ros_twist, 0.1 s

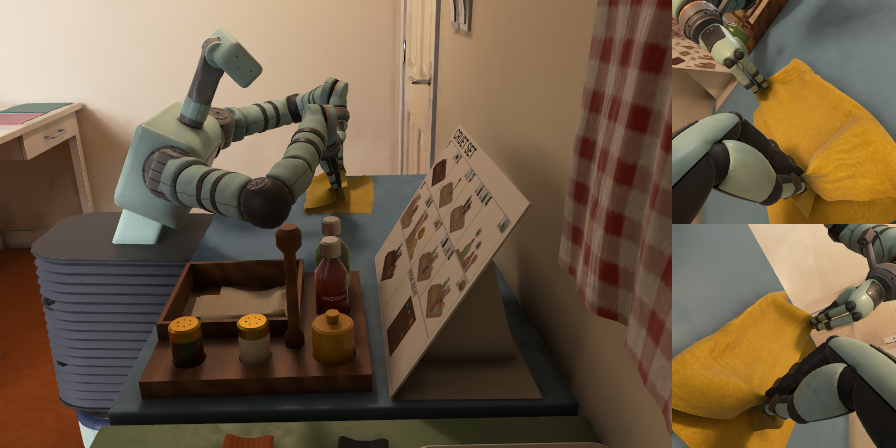R 509 -92 55, 23 1 -97, 3 100 2, 0, tips 13 34 105, 17 43 106, 3 38 105. L 522 89 56, 8 -1 -100, -6 100 -1, 0, tips 14 -31 105, 17 -39 105, 6 -40 106. Base. Camera 503 -1421 482, 0 93 -37, 100 -1 -2

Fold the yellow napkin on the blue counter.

right_twist: {linear: {x: 0.071, y: 0.007, z: -0.036}, angular: {x: -0.01, y: -0.07, z: 0.06}}
right_gripper: {position: 0.000}
right_thumb: {thumb_x: 0.005, thumb_y: 0.008, thumb_z: -0.010}
right_index: {index_x: -0.005, index_y: -0.008, index_z: -0.009}
right_middle: {middle_x: 0.000, middle_y: 0.000, middle_z: 0.000}
left_twist: {linear: {x: 0.083, y: -0.001, z: -0.040}, angular: {x: -0.05, y: 0.13, z: -0.01}}
left_gripper: {position: 0.000}
left_thumb: {thumb_x: 0.000, thumb_y: 0.000, thumb_z: 0.000}
left_index: {index_x: 0.000, index_y: 0.000, index_z: 0.000}
left_middle: {middle_x: 0.000, middle_y: 0.000, middle_z: 0.000}
cmd_vel: {linear: {x: 0.000, y: 0.000}, angular: {z: 0.00}}
